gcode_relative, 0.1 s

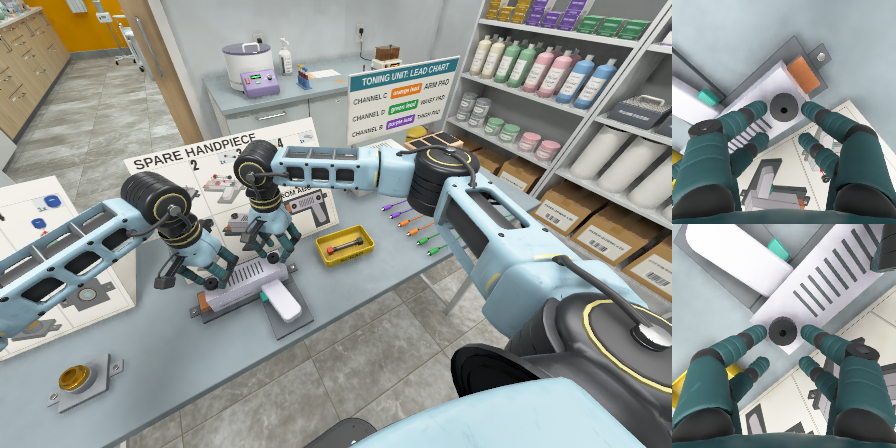R 508 -96 76, -5 5 -100, 71 71 0, 31, tips 19 -24 131, 19 24 131, -19 24 131, -19 -23 131. L 507 41 78, 4 -4 -100, 63 78 0, 31, tips 18 24 131, 19 -24 131, -19 -24 131, -19 23 131. Base. Camera 125 -40 535, 61 -34 -72, -49 -87 0

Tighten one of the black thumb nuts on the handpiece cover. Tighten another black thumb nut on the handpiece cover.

T1 G91 G1 X0.0 Y0.0 Z0.0 A0.0 B0.0 C0.0 S29.4
T1 M100 (thumb) 0.0 2.9 0.0
T1 M100 (index) 0.0 -3.0 0.0
T1 M100 (middle) 0.0 -2.7 0.0
T1 M100 (ring) 0.0 1.6 0.0
T2 G91 G1 X0.0 Y0.0 Z0.0 A0.0 B0.0 C0.0 S29.7
T2 M100 (thumb) 0.0 -2.5 0.2
T2 M100 (index) 0.0 2.9 0.0
T2 M100 (middle) 0.0 1.7 0.5
T2 M100 (ring) 0.0 -1.7 0.5
